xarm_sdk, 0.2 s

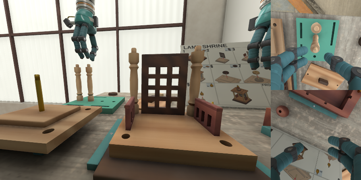R 400 -404 151, 0 0 -100, -22 98 0, 45, tips 0 -32 145, 12 30 146, -12 30 146. L 586 111 196, -1 0 -100, 97 -25 -1, 30, tips 0 24 146, 12 -22 146, -12 -23 146. Base. Camera 183 -13 117, 98 -14 -14, -14 -99 0
right.set_servo_cartesian([399.8, -404.0, 151.4, 179.9, -0.1, -167.2])
right.set_gripper_position(301)
right.move_thumb(0.0, -31.6, 145.3)
right.move_index(11.5, 30.1, 146.4)
right.move_middle(-11.5, 30.1, 146.4)
left.set_servo_cartesian([586.2, 111.2, 196.3, -179.5, -0.1, 75.5])
left.set_gripper_position(199)
left.move_thumb(0.0, 24.0, 145.6)
left.move_index(11.5, -22.4, 146.3)
left.move_middle(-11.5, -22.8, 146.1)
base.move(0.0, 0.0, 0.0)

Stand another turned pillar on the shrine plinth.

right.set_servo_cartesian([399.5, -404.1, 151.4, 179.9, -0.1, -167.2])
right.set_gripper_position(304)
right.move_thumb(0.0, -31.9, 145.4)
right.move_index(11.5, 30.4, 146.4)
right.move_middle(-11.5, 30.4, 146.4)
left.set_servo_cartesian([586.4, 111.4, 190.7, -179.7, -0.2, 75.5])
left.set_gripper_position(196)
left.move_thumb(0.0, 23.9, 145.6)
left.move_middle(-11.5, -23.4, 146.0)
